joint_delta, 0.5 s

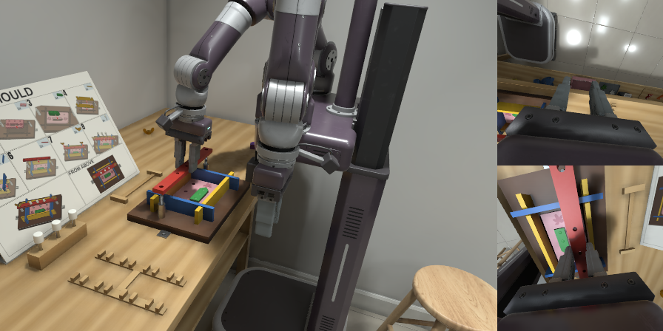R joints -67 46 18 69 -4 47 160, 266 265 100, 5 -1 -100, 100 0 5, 25. L joints 101 6 31 125 0 18 -101, 11 445 122, 0 0 -100, 0 100 0, 38. Torso joints 686. Base. Camera -101 992 494, 25 -87 -43, -94 -32 9

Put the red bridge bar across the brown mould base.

R496510505497492486510476 B500500500
